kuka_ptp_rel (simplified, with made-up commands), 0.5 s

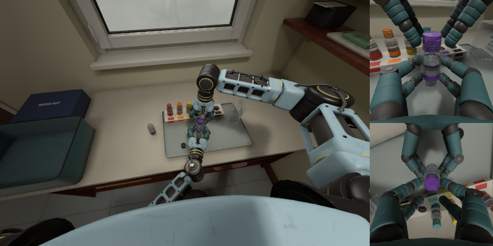R joints 77 41 -84 105 80 -90 -10, 454 -137 130, 0 0 -100, 29 96 0, 30, tips 19 -23 131, 19 23 131, -19 22 131, -19 -22 131. L joints -9 -7 -53 92 -82 -36 164, 433 -129 73, 94 -30 -19, -30 -95 1, 25, tips 19 21 131, 19 -20 130, -19 -22 131, -19 21 131. Torso joints 696. Base. Head -8 56. Camera 123 -12 603, 55 -8 -83, -14 -99 0

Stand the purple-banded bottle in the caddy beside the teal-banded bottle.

R: PTP_REL {A1 0.49, A2 -0.25, A3 -0.59, A4 0.10, A5 -0.03, A6 0.43, A7 -7.04}
R: GRIP(29.5)
L: PTP_REL {A1 -0.01, A2 -0.02, A3 0.00, A4 0.04, A5 0.03, A6 -0.01, A7 -0.08}
L: GRIP(10.2)
